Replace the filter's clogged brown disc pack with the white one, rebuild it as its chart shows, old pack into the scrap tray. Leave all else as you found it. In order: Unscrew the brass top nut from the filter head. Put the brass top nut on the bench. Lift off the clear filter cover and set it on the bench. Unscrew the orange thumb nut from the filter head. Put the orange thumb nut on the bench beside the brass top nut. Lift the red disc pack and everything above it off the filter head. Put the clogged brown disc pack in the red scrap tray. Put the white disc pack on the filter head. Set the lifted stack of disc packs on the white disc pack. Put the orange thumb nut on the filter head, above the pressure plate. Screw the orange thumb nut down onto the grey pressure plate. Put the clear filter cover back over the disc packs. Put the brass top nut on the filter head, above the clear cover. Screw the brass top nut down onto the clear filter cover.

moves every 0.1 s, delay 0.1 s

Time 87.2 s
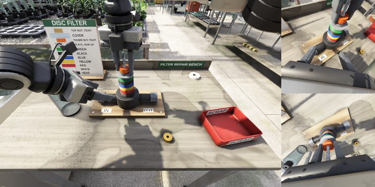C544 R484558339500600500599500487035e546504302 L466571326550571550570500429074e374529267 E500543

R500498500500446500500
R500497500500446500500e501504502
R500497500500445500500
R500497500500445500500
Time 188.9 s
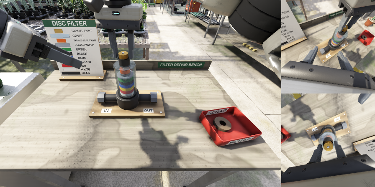C544 R485546339500600500400500507039e545509304 L452542327550571550570500429065e371524257 E500543

R500500500500453501481
R500500500500491500500
R500500500500533500500e501496498
R500500500500552500500
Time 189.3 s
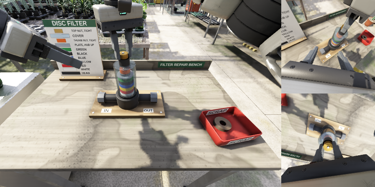C544 R484546339500600500411500455027e545510304 L452542327550571550570500429065e371524257 E500543

R500500500500555500500
R500500500500555500500e501494498
R500500500500555500490
R501500500500555500500
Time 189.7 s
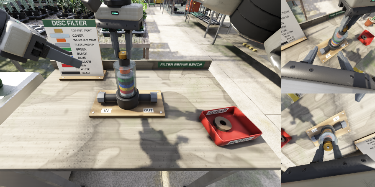C544 R484545339500600500406500534027e545507303 L452541327550571550570500429065e371524257 E500543

R501500500500555500500e500494498
R501500500500555500500
R501500500500555500500
R501500500500555500500e500494498
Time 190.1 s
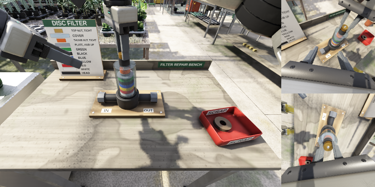C544 R484545339500600500462500593027e545505302 L452542327550571550570500429065e371524257 E500543

R501500500500555500500
R501500500500554500500e499493497
R501500500499554500500
R501500499499555500500e499493496
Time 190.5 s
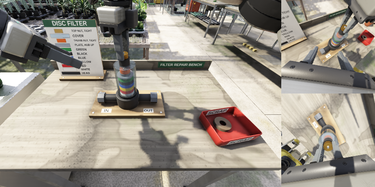C544 R484546339500600500543500590027e545503301 L452542327550571550570500429065e371524257 E500543

R501500499499553500500
R501500499499542500500
R501500499499530500500
R501500499499524500500
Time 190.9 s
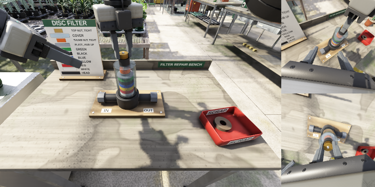C544 R484545340500600500593500536027e544500300 L452541327550571550570500429065e371524257 E500543

R500500499499523500500e499495497
R500500499500523500500
R500500499500523500500
R500500499500523500500
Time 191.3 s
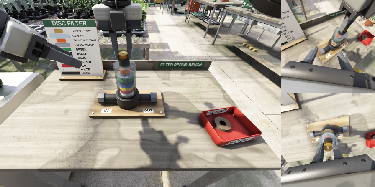C544 R484546340500600500600500500027e544499299 L452542327550571550570500429065e371524257 E500543

R500500499500523500500
R500500499500523500500
R500500499500522500500
R500500499500522500500e499495497
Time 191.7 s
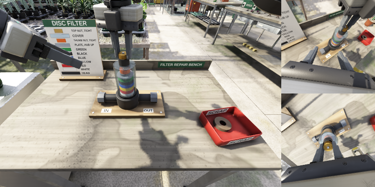C544 R484546339500600500594500465027e544498299 L452542327550571550570500429065e371524257 E500543

R500500499500522500500
R500500499500517500500
R500500499500511500500
R500500499500508500500
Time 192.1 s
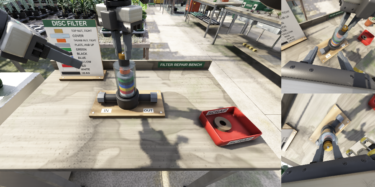C544 R485546339500600500579500439027e543496298 L452542327550571550570500429065e371524257 E500543

R500500499500507500500
R500500499500507500500
R500500499500509500500
R500500499500514500500
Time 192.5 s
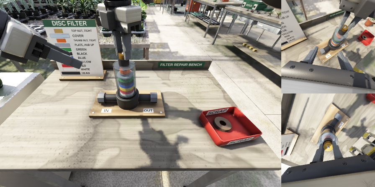C544 R485546339500600500571500430027e543496298 L452542327550571550570500429065e371524257 E500543

R500500499500519500500e498496497
R500500499500516500500
R500500499500510500500
R500500499500508500500
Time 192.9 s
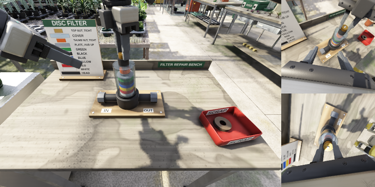C544 R485546339500600500553500415027e543495297 L452542327550571550570500429065e371524257 E500543

R500500499500508500500
R500500499500508500500
R500500499500508500500
R500500499500508500500
